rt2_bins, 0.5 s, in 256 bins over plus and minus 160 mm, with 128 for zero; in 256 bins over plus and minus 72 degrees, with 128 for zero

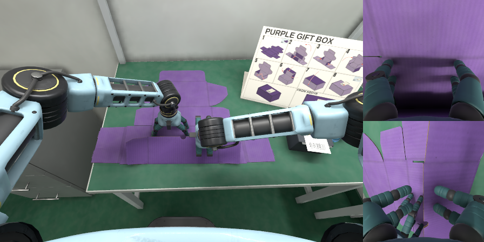R 430 -77 57, 43 0 -90, -90 -1 -43, 36, tips 19 -27 111, 19 25 109, -19 25 109, -19 -27 111. L 480 43 15, 1 0 -100, 0 -100 0, 112, tips 19 66 131, 19 -66 131, -19 -66 131, -19 67 131. Base. Head 0 57. Camera 119 -1 642, 54 0 -84, 0 -100 0

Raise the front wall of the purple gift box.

0 95 128 151 128 137 128 167 128 128 128 128 130 130 128 129 129 128 128 128 129 128 128 128 128 128 0 128 128 128 128 128 128 128 128 128 128 128 128 128 128 128 128 128
